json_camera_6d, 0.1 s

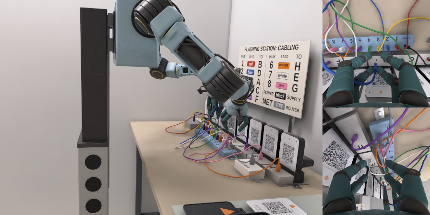R 312 79 1183, 0 77 64, -100 -4 6, 39, tips 19 -28 131, 19 27 131, -19 27 131, -19 -27 131. L 265 30 1352, -1 99 16, -14 -16 98, 17, tips 19 17 131, 19 -17 131, -19 -11 130, -19 7 131. Base. Camera 407, 3 -98 -18
{"right": {"position": [0.312, 0.079, 1.183], "rotation": [-0.073, 0.641, -0.764, -0.997, -0.044, 0.059], "gripper": 0.039, "thumb": [0.019, -0.028, 0.131], "index": [0.019, 0.027, 0.131], "middle": [-0.019, 0.027, 0.131], "ring": [-0.019, -0.027, 0.131]}, "left": {"position": [0.265, 0.030, 1.352], "rotation": [-0.991, 0.013, -0.136, -0.136, -0.159, 0.978], "gripper": 0.017, "thumb": [0.019, 0.017, 0.131], "index": [0.019, -0.017, 0.131], "middle": [-0.019, -0.011, 0.130], "ring": [-0.019, 0.007, 0.131]}, "base": [0.000, 0.000, 0.000]}

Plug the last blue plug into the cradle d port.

{"right": {"position": [0.312, 0.079, 1.183], "rotation": [-0.073, 0.641, -0.764, -0.997, -0.044, 0.058], "gripper": 0.039, "thumb": [0.019, -0.028, 0.131], "index": [0.019, 0.027, 0.131], "middle": [-0.019, 0.027, 0.130], "ring": [-0.019, -0.027, 0.131]}, "left": {"position": [0.276, 0.069, 1.373], "rotation": [-0.981, 0.001, -0.197, -0.193, -0.189, 0.963], "gripper": 0.017, "thumb": [0.019, 0.017, 0.131], "index": [0.019, -0.017, 0.131], "middle": [-0.019, 0.028, 0.101], "ring": [-0.019, -0.032, 0.100]}, "base": [0.000, 0.000, 0.000]}
